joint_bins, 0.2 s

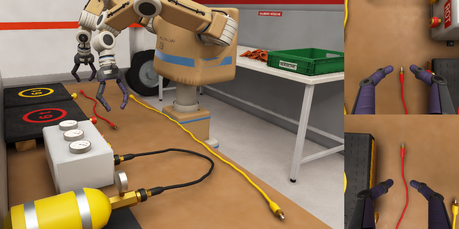R joints 119 14 -131 95 -75 19 -18, 416 -298 101, 0 -34 -94, -100 0 0, 36, tips 0 -27 146, 0 26 146. L joints 117 -6 -128 81 -76 29 -11, 417 178 102, -2 34 -94, 100 4 0, 36, tips 0 26 146, 0 -26 146. Torso joints 471. Base. Camera 726 1167 448, -45 -82 -35, -88 48 1

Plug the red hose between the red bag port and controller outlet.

128 128 128 128 128 128 128 74 128 128 128 128 128 128 128 128 128 128 128 128 128 73 128 128 128 128 128 128 128 128 102 128
